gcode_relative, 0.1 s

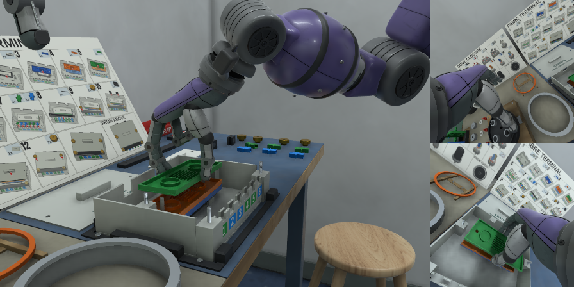R 429 61 69, 0 0 -100, 100 1 0, 54, tips 14 7 124, 24 76 125, 6 75 126, -10 43 56. L 411 353 255, 0 0 -100, -100 0 0, 96, tips 15 12 123, 21 -106 124, 4 -106 125, -13 -107 122. Base. Camera 153 520 245, 41 -87 -25, -90 -43 -1

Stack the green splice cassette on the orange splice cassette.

T1 G91 G1 X0.1 Y0.0 Z-1.4 A0.0 B0.0 C0.0 S39.4
